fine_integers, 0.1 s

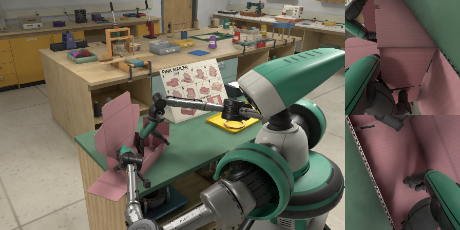R 584 -42 37, -26 -26 -93, 67 65 -37, 96, tips 16 -14 122, 21 107 124, 4 108 123, -12 108 121, -29 106 101. L 625 145 35, 77 10 -63, -19 98 -9, 0, tips 17 -38 108, 19 -51 108, 6 -45 63, -10 -43 56, -22 -42 50. Base. Camera -133 835 734, 52 -74 -43, -82 -58 0
58377,-4231,3703,-11490,-27260,5252,9600,1554,-1434,12202,2104,10707,12370,402,10768,12306,-1229,10826,12110,-2852,10568,10143,62549,14464,3534,-2603,22326,69,0,1713,-3770,10756,1928,-5104,10821,623,-4465,6289,-996,-4327,5570,-2191,-4179,5040,0,0,0

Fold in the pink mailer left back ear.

58544,-4633,2198,-11019,-27167,5838,9600,1538,-1271,12239,2106,10755,12308,2,13168,11706,-1236,10813,12132,-2851,10575,10160,62684,14431,3280,-2606,22346,82,57,2132,-5465,9802,2391,-3307,9082,621,-4468,6308,-1008,-4351,5559,-2153,-4180,5032,-7,1,3
